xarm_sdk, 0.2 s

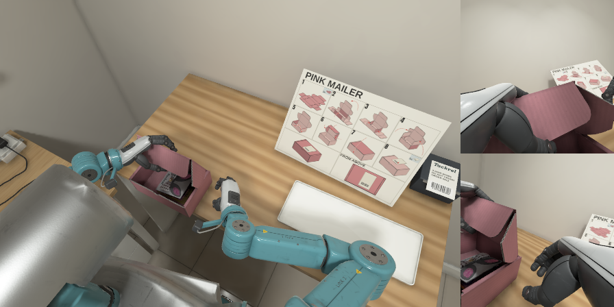R 417 -38 113, 24 48 -84, 97 -5 25, 29, tips 15 25 124, 21 68 125, 4 69 125. L 484 133 157, 20 -67 -71, -83 27 -50, 48, tips 15 -13 124, 21 -77 125, 4 -75 125. Base. Camera 89 -201 873, 52 18 -83, 24 -97 -6
right.set_servo_cartesian([416.6, -38.0, 113.2, 163.6, -28.4, 94.7])
right.set_gripper_position(254)
right.move_thumb(14.9, 25.0, 124.2)
right.move_index(21.4, 68.4, 125.0)
right.move_middle(3.8, 68.9, 125.1)
left.set_servo_cartesian([484.2, 132.8, 156.6, -145.1, -30.1, -127.4])
left.set_gripper_position(425)
left.move_thumb(14.6, -12.5, 124.4)
left.move_index(21.3, -76.6, 125.5)
left.move_middle(4.0, -74.6, 125.0)
base.move(0.0, 0.0, 0.0)

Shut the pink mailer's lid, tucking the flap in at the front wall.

right.set_servo_cartesian([411.2, -37.6, 110.6, 162.7, -22.9, 103.1])
right.move_thumb(15.0, 24.6, 124.2)
right.move_index(21.4, 68.5, 124.9)
right.move_middle(3.8, 69.0, 125.0)
left.set_servo_cartesian([485.0, 132.1, 155.0, -144.7, -30.9, -127.4])
left.set_gripper_position(296)
left.move_thumb(17.0, -16.3, 124.5)
left.move_index(21.3, -75.6, 125.5)
left.move_middle(4.0, -75.6, 124.9)
base.move(0.0, 0.3, 0.0)
